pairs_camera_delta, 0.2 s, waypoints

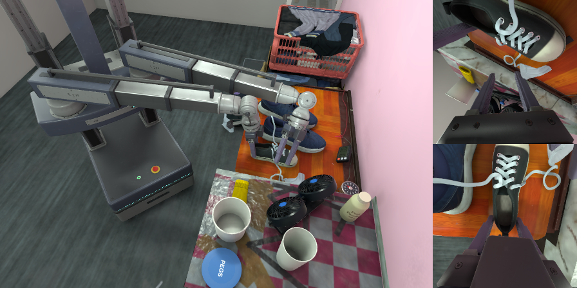R 162 22 1087, 21 64 74, -25 76 -59, 50. L 252 64 991, -30 92 26, 89 16 43, 44. Camera 912, -1 -61 -80

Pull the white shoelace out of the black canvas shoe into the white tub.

R: position x=+0 y=-1 z=+1 rotation rx=+0.6 ry=+0.1 rz=+0.0 grip=-8 | L: position x=+0 y=+0 z=+1 rotation rx=+0.2 ry=+0.0 rz=+0.2
